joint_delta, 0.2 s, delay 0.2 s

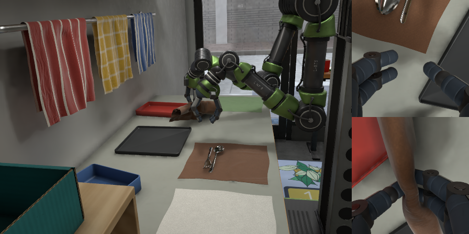R joints -31 17 104 -39 -100 -122, 549 -25 86, 4 0 -100, -75 66 -3, 0, tips 0 -9 144, 12 4 146, -12 4 146. L joints -5 -7 138 -14 -88 -164, 450 225 112, 9 0 -100, 96 28 8, 30, tips 0 24 145, 12 -23 146, -12 -23 147. Torso joints 549. Base. Camera 284 1332 515, 24 -91 -33, -97 -23 -6

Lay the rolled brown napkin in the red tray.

R522563401456448641500t500508497i500494498m500494497 L500500500500500500499t500500500i500500500m500500500 B500500500
